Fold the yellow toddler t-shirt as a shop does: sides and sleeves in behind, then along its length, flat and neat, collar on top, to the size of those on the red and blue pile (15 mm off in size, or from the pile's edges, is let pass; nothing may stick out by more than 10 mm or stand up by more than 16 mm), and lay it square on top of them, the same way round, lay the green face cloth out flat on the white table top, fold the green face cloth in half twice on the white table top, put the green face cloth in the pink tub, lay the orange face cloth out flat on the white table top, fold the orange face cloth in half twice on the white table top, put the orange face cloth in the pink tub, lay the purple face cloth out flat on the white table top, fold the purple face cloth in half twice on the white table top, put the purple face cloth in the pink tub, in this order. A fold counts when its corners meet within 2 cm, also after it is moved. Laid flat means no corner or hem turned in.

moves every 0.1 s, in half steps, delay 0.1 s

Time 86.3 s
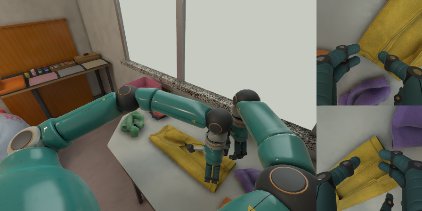C534 R563630355500600501517501401030t500476646i512523647m488523647e547567282 L537631336500600500522500598029t500523645i512477646m488477647e470570368

R503502474500506500500 L500500480500506500500 B503494515
R503500472498508500500 L500500478500506500500 B504494516
R504498470500508500500e507486475 L501500476500508500500 B504493517
R504500470500508500500 L501502476500508500500 B504493518
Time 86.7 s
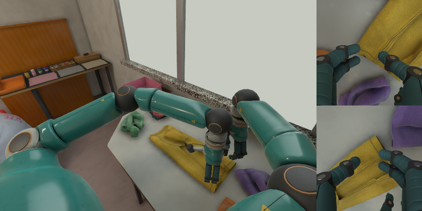C534 R563630356500600500517500401030t500476646i512523647m488523647e551566281 L537631336500600500522500598029t500523645i512477646m488477647e469570367

R505500466500508500500 L499500473500508500500 B504493519
R505500464500508500500 L499500473500508500500 B504492520
R505500464500508500500 L499500473500508500500 B505492521
R505500462500508500500 L500500469500508500500 B505491522
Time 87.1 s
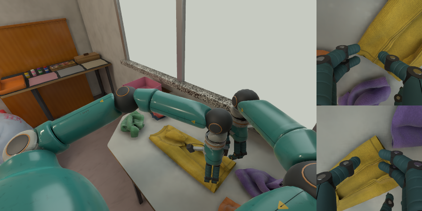C534 R563630356501600501517501401030t500476646i512523647m488523647e556564281 L537631336500600500522500598029t500523645i512477646m488477647e469570366

R506500460498508502500 L498500469500508500500 B505491522
R506500458498508502500 L498500469500510500500 B505491523
R506500460500510500500 L500500467500510500500 B505491523
R506500460500510500500 L500500467500510500500 B505491524
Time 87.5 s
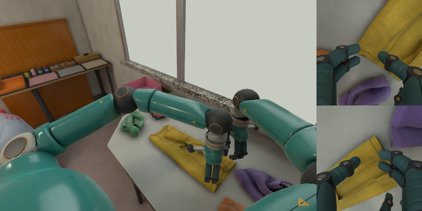C534 R563630355500600500517500402030t500476646i512523647m488523647e563563281 L537631336500600501522499598029t500523645i512477646m488477647e468569365

R506500458500510500500 L498500467500510500500 B506491524
R505500456500510500500 L498500467500510500500 B506491524
R504500458500510500500 L500500467500510500500 B505490525
R504500458500510500500 L498500467500510500500 B505490525
